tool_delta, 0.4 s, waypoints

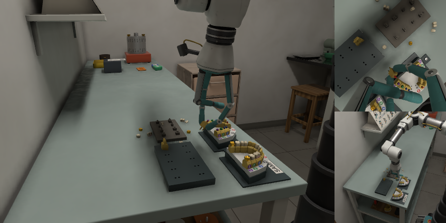R 88 242 548, -10 98 14, 85 1 52, 41, tips 0 53 154, 12 6 200, -12 7 200. Base. Camera 311, 0 36 93, 100 1 0

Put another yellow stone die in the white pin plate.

R500535498499466596485t500501500i494499498m507499498 B500500500
